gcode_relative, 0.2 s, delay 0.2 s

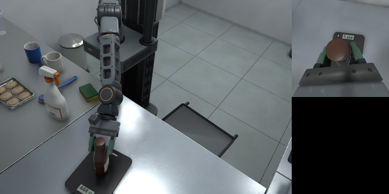R 613 502 146, 69 41 -59, 50 -87 -1, 54. Camera 909 873 867, -59 -41 -70, -63 77 8

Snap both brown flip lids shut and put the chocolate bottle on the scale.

G91 G1 X0.0 Y0.0 Z0.0 A0.0 B0.0 C0.0 S60.2
